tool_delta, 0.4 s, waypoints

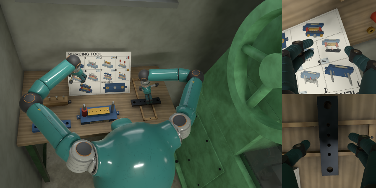R 253 1136 905, 29 96 7, 25 -1 -97, 76, tips 0 -47 146, 12 46 147, -12 46 147. L -221 1027 908, -6 93 37, -98 -13 17, 61, tips 0 40 146, 12 -38 147, -12 -39 147. Base. Camera 1216, 14 77 63, 98 -18 0

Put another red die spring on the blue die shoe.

R499500503500501500501t500499500i500500500m500500500 L503537513498498438501t500500500i500500500m500500500
